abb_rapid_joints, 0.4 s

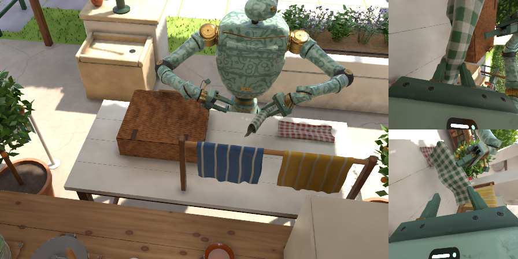R joints 66 49 -56 100 -73 68 26, 485 -93 270, 0 93 -37, 21 37 91, 65. L joints 79 51 -72 108 131 -70 42, 458 97 232, 0 -75 -66, -43 -60 68, 32. Torso joints 359. Base. Camera 1771 -70 1474, -67 -10 -73, -14 99 0
T_ROB_R: MoveAbsJ [66.1,48.6,-56.3,99.6,-72.9,67.8,26.0], vmax, fine, tool0;
T_ROB_R: g_MoveTo 65.3;
T_ROB_L: MoveAbsJ [79.2,51.2,-71.9,107.7,131.3,-69.7,41.7], vmax, fine, tool0;
T_ROB_L: g_MoveTo 32.0;
Set_torso [359.4];
Set_base [0.0,0.0,0.0];

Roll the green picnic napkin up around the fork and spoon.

T_ROB_R: MoveAbsJ [62.9,45.4,-53.8,97.1,-70.0,65.2,20.4], vmax, fine, tool0;
T_ROB_L: MoveAbsJ [74.1,51.7,-67.8,104.4,139.4,-65.6,36.4], vmax, fine, tool0;
T_ROB_L: g_MoveTo 27.4;
Set_base [0.0,-0.1,0.0];
